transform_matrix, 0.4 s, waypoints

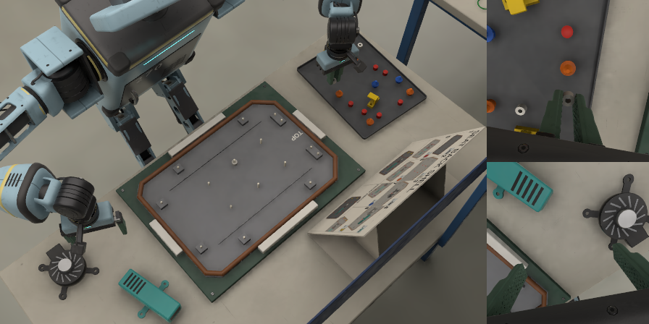R 388 -425 135, 1 0 -100, -47 -88 -1, 110. L 411 382 47, 1 0 -100, -26 -97 0, 14. Base. Camera 1037 -492 1438, -38 31 -87, 67 74 -3
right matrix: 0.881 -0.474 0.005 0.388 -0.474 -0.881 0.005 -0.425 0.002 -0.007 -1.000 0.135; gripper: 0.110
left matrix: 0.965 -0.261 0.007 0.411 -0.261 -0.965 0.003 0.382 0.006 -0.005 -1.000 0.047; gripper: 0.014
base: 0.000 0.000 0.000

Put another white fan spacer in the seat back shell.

right matrix: 0.881 -0.474 0.006 0.388 -0.474 -0.881 0.006 -0.425 0.002 -0.008 -1.000 0.135
left matrix: 0.965 -0.261 0.006 0.444 -0.261 -0.965 0.004 0.245 0.005 -0.005 -1.000 0.071; gripper: 0.000
